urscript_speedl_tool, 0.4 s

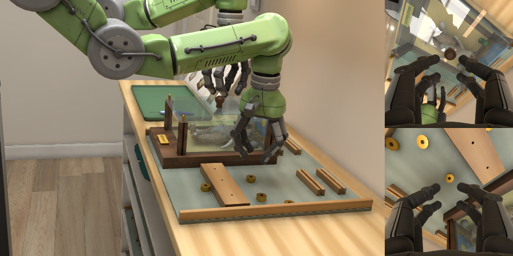R 167 382 924, 2 100 5, -90 0 44, 28, tips 18 -21 146, 18 22 146, -18 22 147, -18 -22 147. L 99 283 1066, 3 100 -5, 72 2 69, 31, tips 19 24 147, 18 -23 146, -18 -23 147, -18 23 146. Base. Camera 455, 2 34 94, 100 -7 0

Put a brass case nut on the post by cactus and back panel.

speedl(in_tool([0.003, 0.002, 0.042, 0.00, 0.00, 0.00]), a=5) # right
rq_move(199) # right
set_thumb([0.000, 0.000, 0.000]) # right
set_index([0.000, 0.000, 0.000]) # right
set_middle([0.000, 0.000, 0.000]) # right
set_ring([0.000, 0.000, 0.000]) # right
speedl(in_tool([0.028, 0.026, -0.003, -0.01, 0.00, -0.26]), a=5) # left
rq_move(207) # left
set_thumb([0.000, -0.013, -0.003]) # left
set_index([0.000, 0.019, -0.006]) # left
set_middle([0.000, 0.019, -0.005]) # left
set_ring([0.000, -0.019, -0.005]) # left
set_base([0.000, 0.000, 0.000])
